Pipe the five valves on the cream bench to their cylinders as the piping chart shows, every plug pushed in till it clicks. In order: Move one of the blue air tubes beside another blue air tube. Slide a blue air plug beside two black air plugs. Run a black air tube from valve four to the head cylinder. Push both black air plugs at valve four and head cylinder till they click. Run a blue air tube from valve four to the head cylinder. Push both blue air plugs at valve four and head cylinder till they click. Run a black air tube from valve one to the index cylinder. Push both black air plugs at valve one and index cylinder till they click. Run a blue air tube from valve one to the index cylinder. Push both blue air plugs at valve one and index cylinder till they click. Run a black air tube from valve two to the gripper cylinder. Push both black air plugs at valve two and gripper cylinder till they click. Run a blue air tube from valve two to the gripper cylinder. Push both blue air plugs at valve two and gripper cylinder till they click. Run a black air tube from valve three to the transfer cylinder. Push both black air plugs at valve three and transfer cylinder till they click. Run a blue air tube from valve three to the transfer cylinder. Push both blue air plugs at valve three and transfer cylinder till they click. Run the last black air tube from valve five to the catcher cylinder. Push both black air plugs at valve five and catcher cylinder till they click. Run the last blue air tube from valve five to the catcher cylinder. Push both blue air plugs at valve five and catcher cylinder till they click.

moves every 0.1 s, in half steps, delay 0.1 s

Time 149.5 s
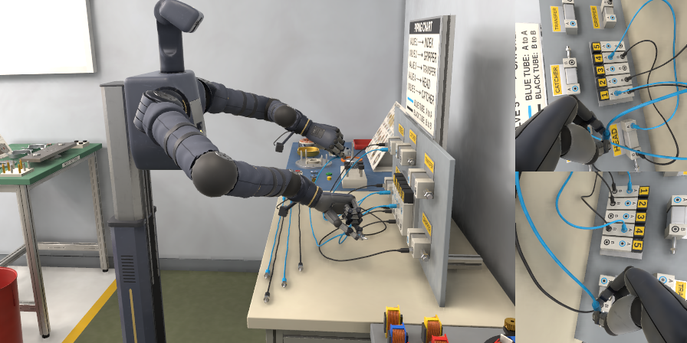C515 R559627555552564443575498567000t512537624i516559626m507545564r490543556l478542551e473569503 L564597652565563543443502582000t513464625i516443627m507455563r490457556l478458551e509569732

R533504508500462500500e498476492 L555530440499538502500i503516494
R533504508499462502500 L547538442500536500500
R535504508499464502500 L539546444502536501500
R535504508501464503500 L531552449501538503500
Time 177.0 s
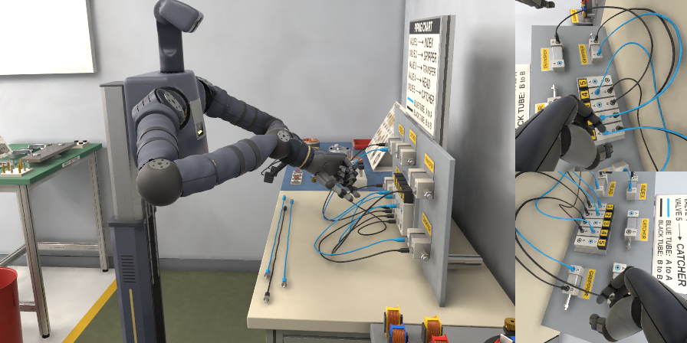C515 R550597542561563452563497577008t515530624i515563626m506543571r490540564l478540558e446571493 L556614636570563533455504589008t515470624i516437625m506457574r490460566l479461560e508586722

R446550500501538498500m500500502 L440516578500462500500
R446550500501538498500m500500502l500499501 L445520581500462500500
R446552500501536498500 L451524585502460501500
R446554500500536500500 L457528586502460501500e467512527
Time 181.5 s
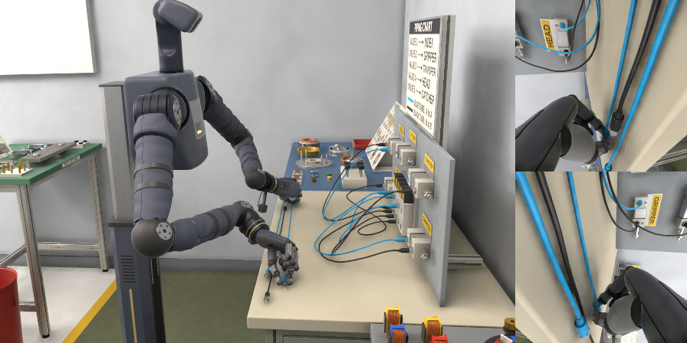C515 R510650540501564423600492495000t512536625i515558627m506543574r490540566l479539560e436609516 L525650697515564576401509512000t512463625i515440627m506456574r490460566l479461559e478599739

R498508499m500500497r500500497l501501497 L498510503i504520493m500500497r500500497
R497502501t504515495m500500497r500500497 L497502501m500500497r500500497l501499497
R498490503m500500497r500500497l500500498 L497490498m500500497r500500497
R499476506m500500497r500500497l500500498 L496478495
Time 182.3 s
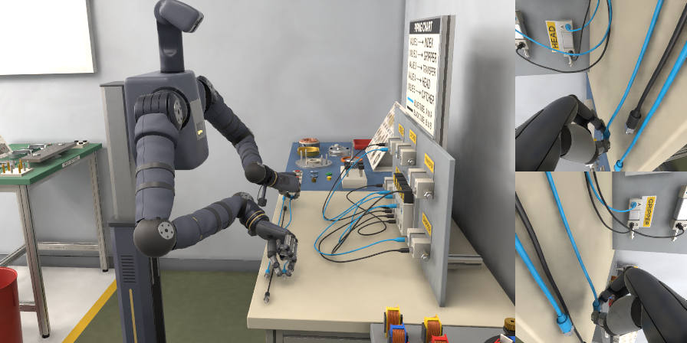C515 R510644542500564423600493495000t514536625i516558626m507544566r490540559l479540553e437608516 L524644696514564576401508512000t513463624i518442627m506456566r491460559l479460553e479598740

Rr499502500 Li500509497r499498499
Rm500501500r499502500
hold
R500500500 L501498498
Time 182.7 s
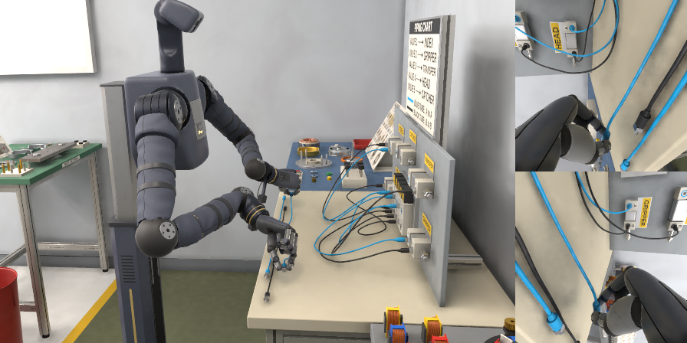C515 R510641542500564423600493495001t513536625i516558626m507545564r490542558l478541552e438609516 L524641695514564576401507512001t513464625i516442626m506455564r490458557l479459552e480597740

R510492504 L508488491e513496494
R521482508500496500500 L516476482500504500500e522494490
R531470514500484500500 L524464472500512500500m500500501r500500501l500500501
R538462519499474502500t501508498m500499501l500500501 L531452465502522501500
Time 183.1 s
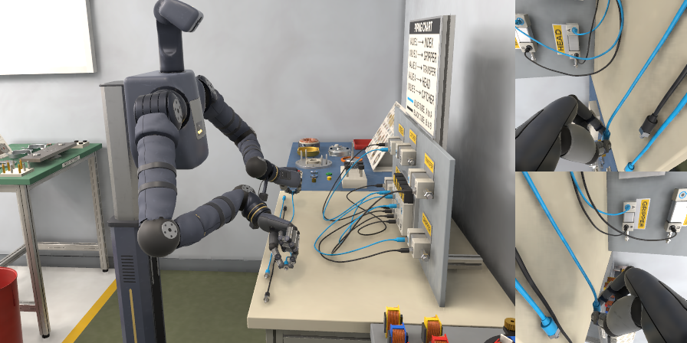C515 R512639543501564423600493496001t513536625i516558626m507545565r490542558l478541552e439609516 L526639693514564576401507513001t513464625i516442626m506455564r490458557l479459552e482597738

R540456520499468502500 L537438455502530501500
R542456519499466502500 L540430450501534503500
R544456520500466500500t500510497e526468473 L541424448501536503500
R544456520500466500500 L542424446500536500500t502490497
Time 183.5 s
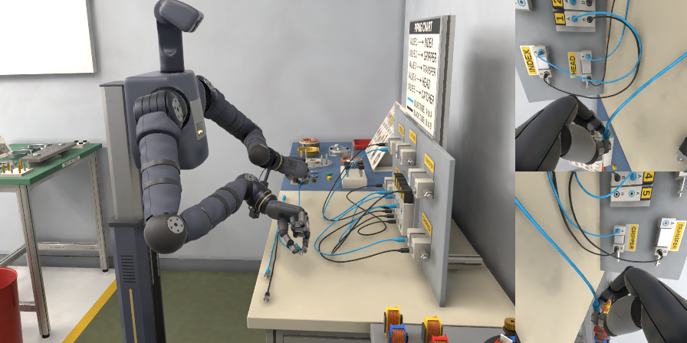C515 R521631547517564425598494517001t513535625i516558626m507544565r490542558l478541553e444605513 L534626684528563572406506532001t514464625i516442626m507455565r490458558l478459553e489593737

R544456520499464502500t501511497i502490497m500501500l501500500 L543428444500536500500t502489497i501510497
R546454521499464502500t502512496i502488496m500501499r500500499l501501499 L544434440502538501500t502487496i502512496m500500499r500499499l500500499e539466491
R547456519500466500500t502513496i502487496m500501498 L544444436502538501500t502486496i502513496m500500498r500499498e539466486
R545456518502466501500t502514495i502486495r500501498l500501499 L547452430499536502500t502485495i502515495l500499498
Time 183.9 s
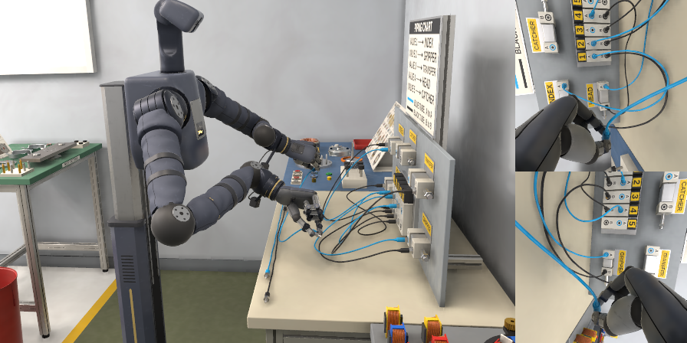C515 R532621552535563431591496542000t513536625i516558626m507545565r490542558l479541553e449598508 L544611671546563562418505557000t513464625i516442626m507455565r490458558l478459553e497587735

R545456518501466503500t502515495i502484495l500500499 L549462427499536502500t502484494i502516494
R547456519499466502500m500500499 L550472425501538503500t503485495
R548458518499466502500 L550482425502538501500m500500499
R548456518500464500500i503484494 L550490423500538500500
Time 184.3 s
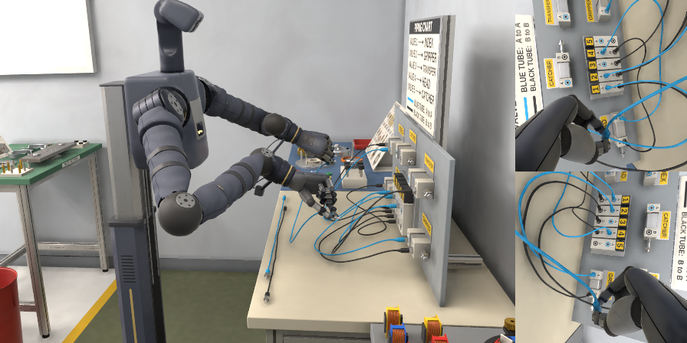C515 R542612556550564441577497563000t512536624i516558627m507545563r490543556l478542551e454591504 L555602655560563548436503577000t513464625i516443626m507455563r490457556l478458551e504582730

R550458519502464501500 L550502423499538502500
R551460517501466503500 L549512424499538502500
R553462516499466502500 L547524428499538502500e520492475
R556464516499464502500 L545534431501538503500e520492475
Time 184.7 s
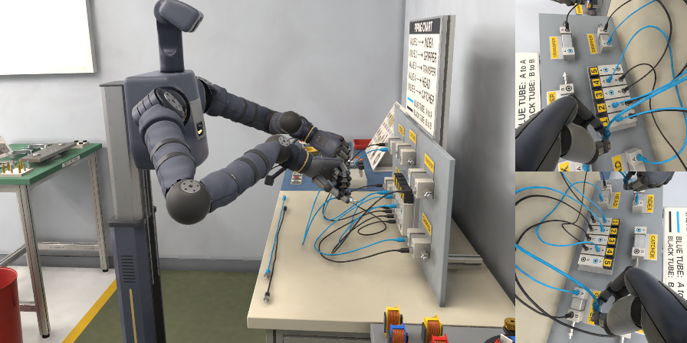C515 R553603561562564456559498581000t512536624i516558626m507545563r490543556l478542551e460583502 L566602638571564530459502591000t513464625i516443626m507455563r490457556l478458551e510580724

R557466514502464501500 L544542436502538501500e516496474
R560468513502466501500 L543550437500538500500e515498472
R561472512499466502500 L543552442499536502500
R562478510499466502500 L541552448501536503500
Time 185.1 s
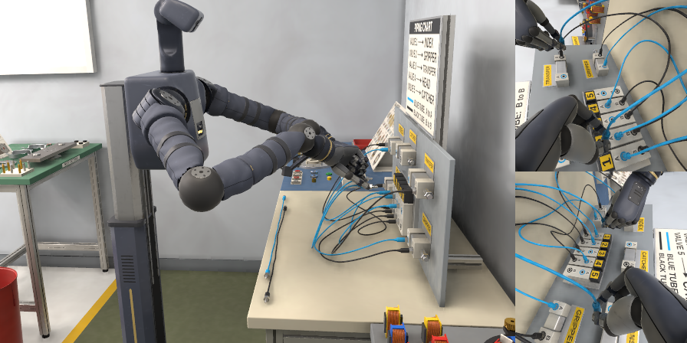C515 R566595564571565473537499593000t512536624i516558626m507545563r490543556l478542551e467576502 L576610623576564511486500599000t513464625i516443626m507455563r490457556l478458551e514579717

R560486506500468500500 L542546458501532503500
R555494503500474500500 L540540468499526502500
R541500502500484500500 L533528480499516502500
R527504502t503513496i501487495 L525518490500506500500
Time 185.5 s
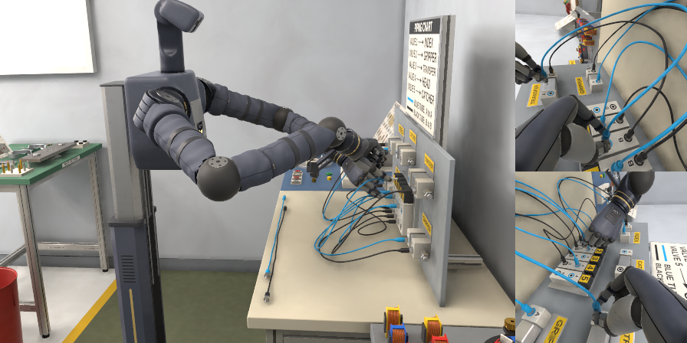C515 R579592566575565489515500599000t512536624i516558626m507545563r490543556l478542551e476573506 L585619612576565494509500600000t513464625i516443626m507455563r490457556l478458551e519575710

R513504501500498500500t503509498i501491497 L514510497t501487496i502513496r500499499
Rt503507498i501492498m500500501r500499501l500500501 Lt501491497i501509497
Rt502508498m500499502 Lt501492498i501508498m500500501r500500501l501501501
Rr500499502 Lm500500502r500501502
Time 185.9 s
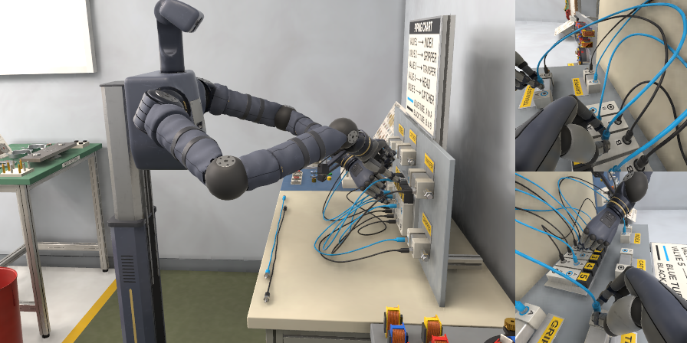C515 R583593567575565491512500599001t513536625i516558626m507545563r490543556l478542551e479573508 L588622610575565492511500599000t512464625i516442626m507455563r490457556l478458551e520574707

Rm500500502l501499501 Lt502491497l501501502
Lm500500502
hold
L499502502
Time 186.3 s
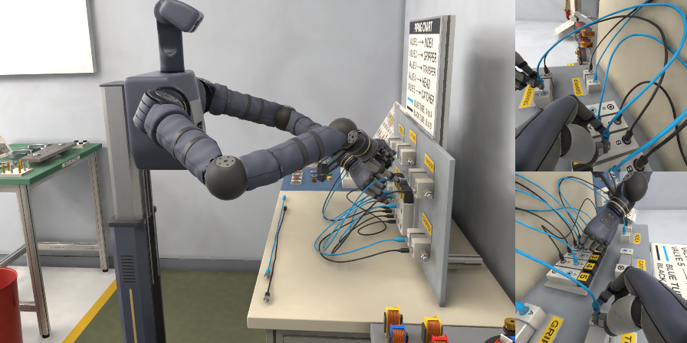C515 R583593567575565491512500599001t513536625i516558627m507545566r490542558l478541553e479573508 L588622610575565492511500599000t513464624i516442627m507455565r490458558l479459553e520574707

hold
hold
hold
R502500501501504503500 L503498499500500504500
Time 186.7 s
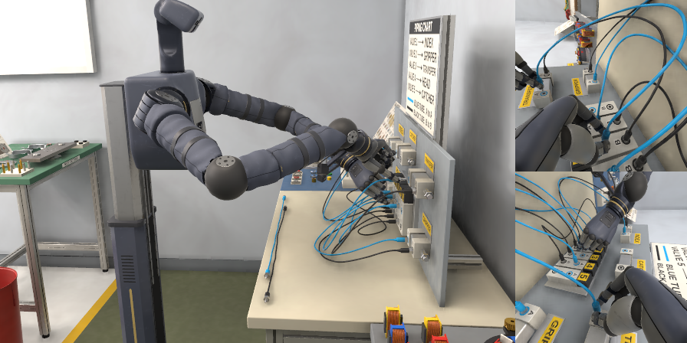C515 R583593567575565491512500599001t513536625i516558627m507545566r490542558l478541553e479573508 L588622611575565492511500599000t513464624i516442627m507455565r490458558l479459553e520574707

R505500503501506506500 L506498499500502507500
R510500504 L510498499
R511500502 L510500499501500503500
R510498499 L510500499
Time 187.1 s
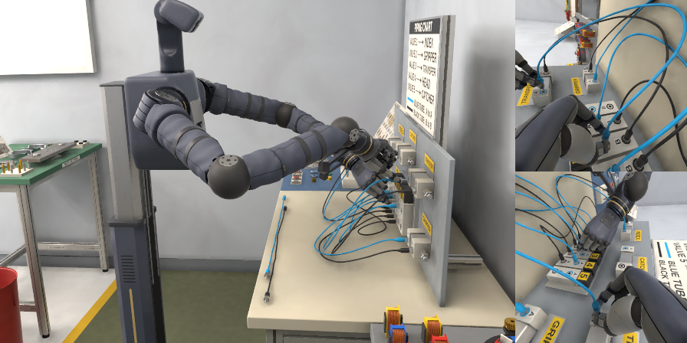C515 R584593567573567490514500599001t513536625i516558627m507545566r490542558l478541553e481573509 L590622611573568491512500599000t513464624i516442627m507455565r490458558l479459553e521571706

R508498498 L508498498
hold
hold
hold
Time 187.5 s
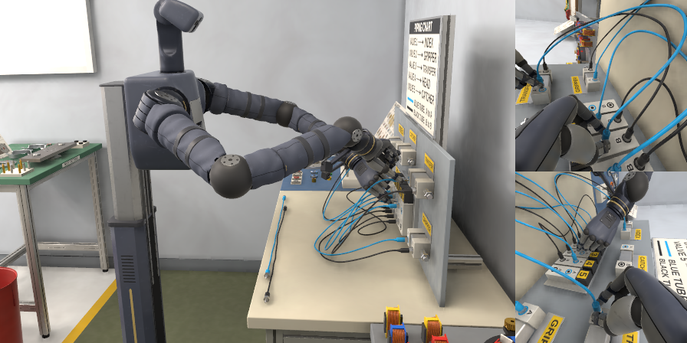C515 R586593567573567490514500599001t513536625i516558627m507545566r490542558l478541553e482573510 L591622610573568492512500599000t513464624i516442627m507455565r490458558l479459553e522570705

hold
hold
R503500499t501513496i502488496 L504502500t501488496i503513495
R508500498t502516494i503484494m500500499r500500499 L508502498t501485495i503517493m500500499l500500499
R515500498t502517494m500500498r500501498l500501499 L515502498t501483494i503518493r500500499l500499499
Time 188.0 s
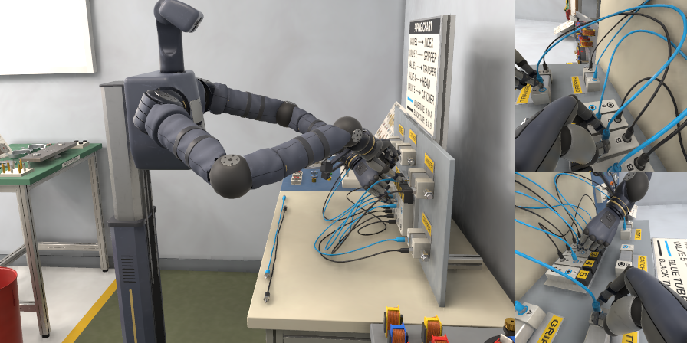C515 R586593567573567490514500599001t513536625i516558627m507545566r490542558l478541553e482573510 L591622610573568492512500599000t513464624i516442627m507455565r490458558l479459553e522570705

R518502497t502518494i503483494 L520502498t502479493i503520492m500500498
R517504496t502521492i503480492m500500498l500501499 L519504500t502476491i504523490r500499498l500499499
R513504498t502523491i502478490 Lt502474489i503526488
Rt503526489i501475488r500500499 L510504499t502472487i503528486m500500499
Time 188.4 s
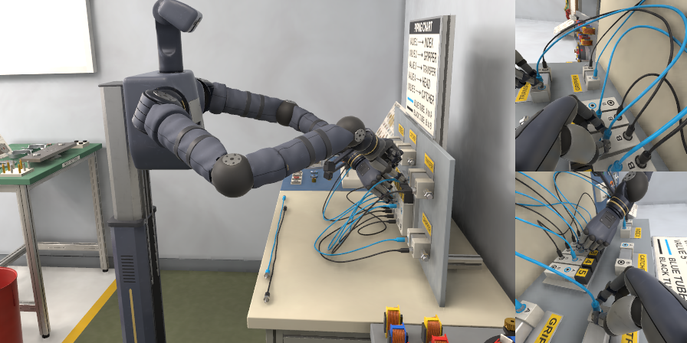C515 R588593566573567490514500599000t514537624i520557627m507545564r490543557l478542552e483573511 L593622610573568492512500599000t514463624i518443626m507455564r490457557l478458552e523569704

Rt503528487i499473486 Lt503469486i505531485
Rt504530486i500470485 Lt503470486
hold
Li506531484
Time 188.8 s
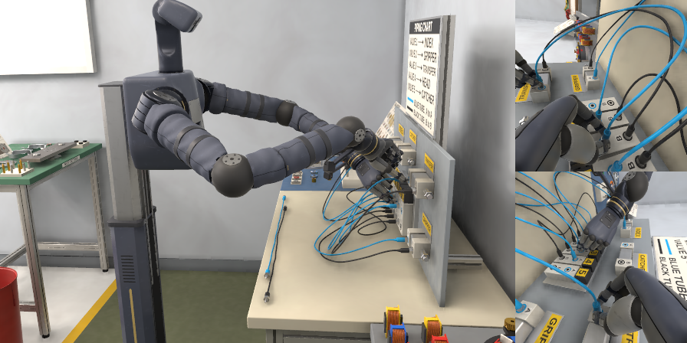C515 R587593566573567490514500599000t512537624i516557626m507545563r490543556l478542551e483573511 L593622610573568492512500599000t513463624i516443626m507455563r490457556l478458551e523569703

hold
hold
hold
R502502497499490494500t504520492i503479491 L503504502499508494500t502480492i504521491
R495502497498480492500t501505499i501495499 L496504502497514489500t501495499i501505499
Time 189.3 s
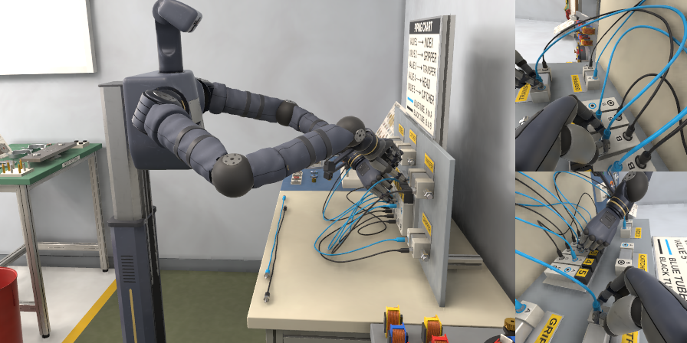C515 R587593567573567490514500599000t512537624i516557626m507545563r490543556l478542551e483573511 L593622610573568492512500599000t513463624i516443626m507455563r490457556l478458551e523569703

R494502499t500499500i499501500 L497504501498512492500t500501500i500499500
R494500501501494498500t500497500i497502500 Lt500502500i500498500
Rt500496500i498503499 Lt500503499i500497499
Rt501495500i499505499m500500501r500500501l500500501 Lt501505499i500495499m500500501r500501501l500500501
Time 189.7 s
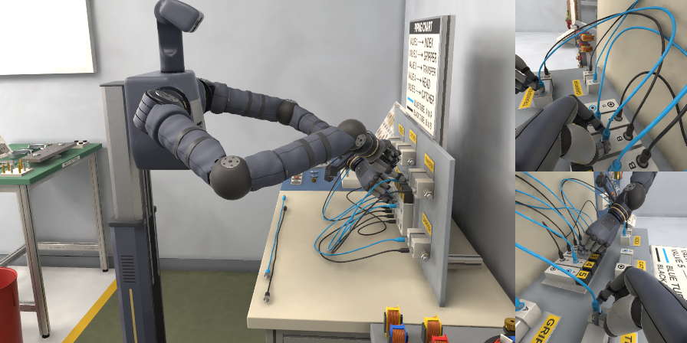C515 R587593566576564496505500600002t512535624i517560627m507545563r490543556l478542551e482574510 L592622610575564486519500598003t513465625i516441627m507455563r490457556l478458551e522568706

Rt501496500i499504499m500500504r500499502l501498503 Lt501505500m500501505r500502503l501502503
Rt502498500m500499504r500498506l500499503 Lt501503501i499497500m500501504r500501503l501503504
R499500502i499500500m499499508r500499504l501498505 Lt501500501i499500500m500501507r500502506l500501504
L498498499m500500504r500501505l500500503
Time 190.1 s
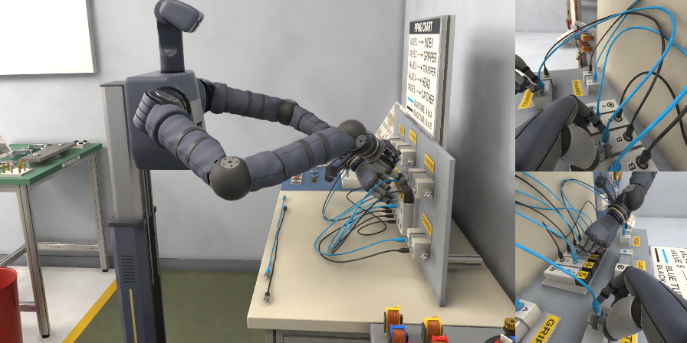C515 R587593566576564496505500600009t514530624i516564626m507544566r490542559l478540554e481574510 L592622610575564486519500598010t514471624i516436626m507456567r490458559l479460554e522568706

Rm500501504r500500502l500500503 Li500501500m499499504r500500504l500500503
Rm500500502l500500502 L498500499m499500502r500500502
Rm500500502r500500502 Lm500500502r500500502l500500502
Rr500500502 Lm500500502
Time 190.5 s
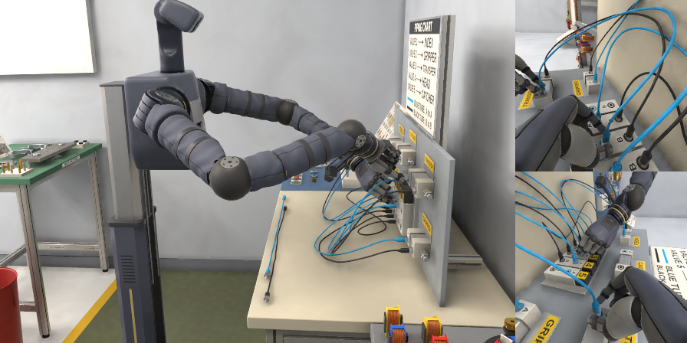C515 R587593566576564496505500600008t514530624i515564626m506544572r490541563l478539558e481574510 L592622610575564485519500598008t514470625i515437626m506456572r490459564l478460558e522568705

R500500500t501505500i501493500r500499503l501500501 Lt501494500i501506500m500500502r500500502l501501502
R502502501m500500501 L501500503m500500502l501501501
Rt501505500i501493499 L502502504500498500500t501494500i501506500
Rt500501500 Lt500500499i500505500
Rt501510497i502488496m500500499r500500499l500500499 Lt501489496i502512496m500500499r500500499l500500499
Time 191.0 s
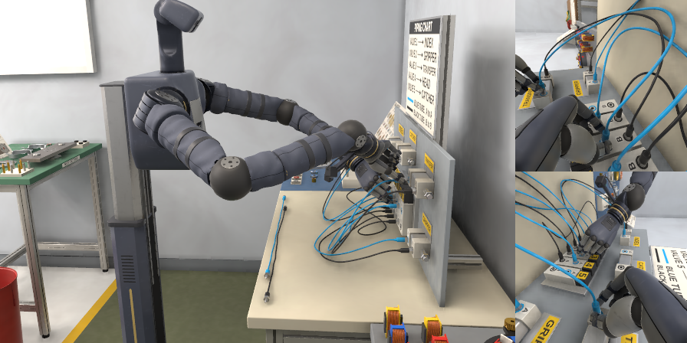C515 R587593567577564496505500600002t515534625i516558626m506543574r490540566l479539559e482574510 L592622610575564486519500598002t515465625i516441626m506456574r490460566l479461560e522568706

Rt502521492i504478491m500500497r500500497l500500497 Lt502479492i504522490m500500497r500500497l500500497
R503500499t503528487i505472486 L503500499t503470487i505528485l501500497
R506500499t503527488m500500497r500500497 L506500499i504527486m500500497r500500497
R511500497i506472486m500500497r500500497l501501498 L508498498m500500497r500500497l501499497
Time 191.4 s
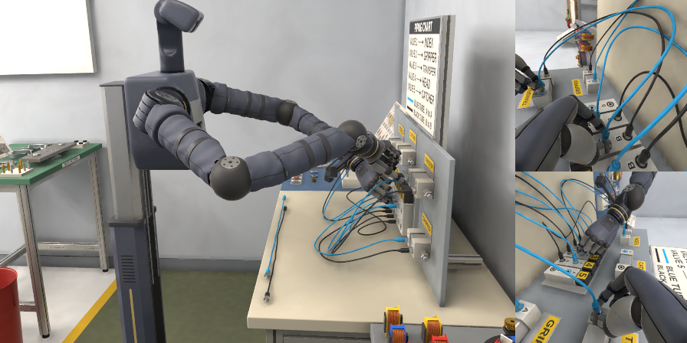C515 R587593566576564496505500600000t515536624i516557626m506544572r490540563l479539557e482574510 L592623610575564486518500598000t515464624i518443626m506456572r490460564l479461557e522569706

R514500497m500500497l501501498 L513498498m500500497
R519500495m500500497r500500497l501501498 L519500500t503472488m500500497r500500497l500500498
R522502495m500500497r500500497l500500498 L522500499m500500497r499500497l500500498
R526502492 L526500500e506482490
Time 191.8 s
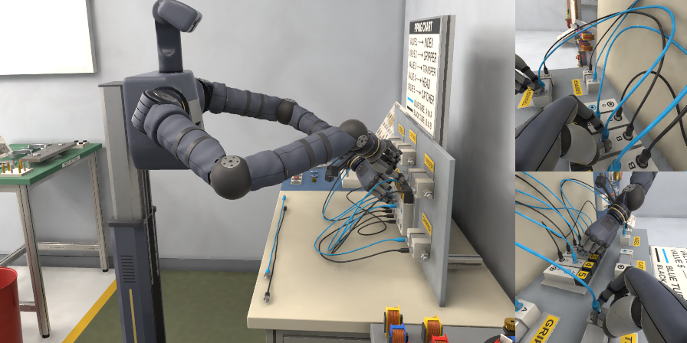C515 R588593567576565497505500600000t516536624i516556625m506544568r490540560l479540555e483574511 L593622610575565486518500598000t516464624i517443625m506456568r491460561l479460554e523568704

R529502492m500500497r500501498l500500498 L528500501m500500497r500499497l500499498e507482488
R531504491 L531502500e507484488
R529504492t500526488m500500497r500501498l500501498 L531502500
R527504491 Lm500499498r499499499l500499499
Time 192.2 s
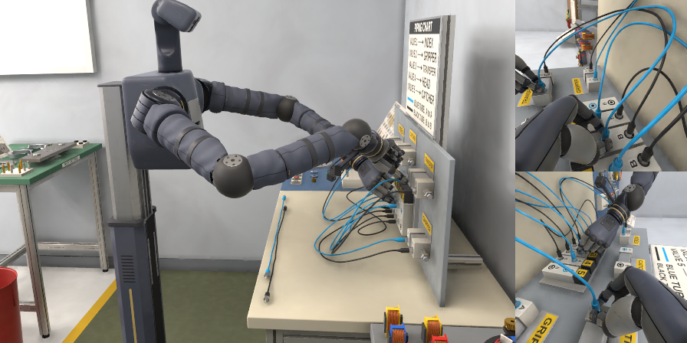C515 R589593566576565497504500600000t518536624i516556625m506544565r490541558l479540552e484574513 L594622610575565486519500598000t518464624i517444625m506456565r490459557l479460552e524565702

L528502501
R521504492t500526488m500501499r499502499l500501500 L521502501
R510506495 L511502502r500499499
R499506497e488494488 L502502501
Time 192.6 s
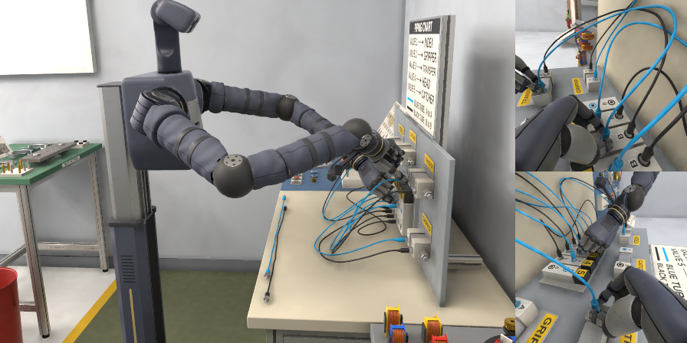C515 R589592566576565497504500600000t519536624i516556625m507544563r490541556l478541551e485574513 L594622610575565486519500598000t518464624i517443625m506455563r490458557l478459551e524564702

R494504499 L494502501
R491504499 L494502501
Lt502475490i504524489
Lt502483494i502516494m500500499r500499499l500499499
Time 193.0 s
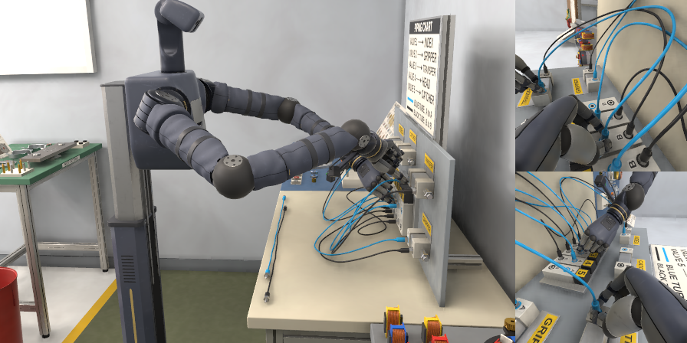C515 R589593566577564496505500600000t517536624i516557625m507545563r490543556l478542551e483574511 L594622610575564486518500598000t516464624i517443625m507455563r490458556l478459551e523567705

Lt502487496i502513495
hold
Rt502514495i503485494 Lt501493498i501507498
R497500501t501500500i500499500 L500500500t500499500i500501500m500500501r500501500l500501501
